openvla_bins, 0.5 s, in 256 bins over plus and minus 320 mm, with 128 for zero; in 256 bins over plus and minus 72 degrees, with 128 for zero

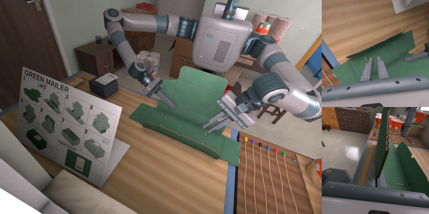R 64 -11 789, 72 68 13, -41 57 -71, 3. L 195 84 609, -45 54 72, -66 -74 14, 15. Base. Camera 585, 13 -73 -67

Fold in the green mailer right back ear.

128 128 128 128 128 128 1 145 130 135 104 151 179 1 128 128 128
